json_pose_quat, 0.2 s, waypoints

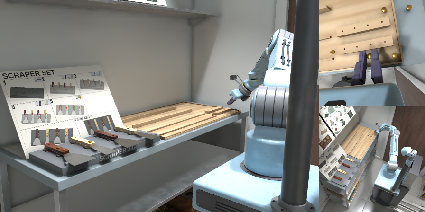R 496 -578 62, 70 1 -71, 1 -100 0, 10. Base. Camera -248 843 363, 64 -74 -20, -76 -65 0
{"arm": {"position": [0.496, -0.578, 0.062], "rotation": [0.003, -0.925, -0.002, -0.380], "gripper": 0.010}, "base": [0.000, 0.000, 0.000]}

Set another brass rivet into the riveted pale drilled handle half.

{"arm": {"position": [0.500, -0.531, 0.080], "rotation": [0.004, -0.925, -0.002, -0.380], "gripper": 0.000}}
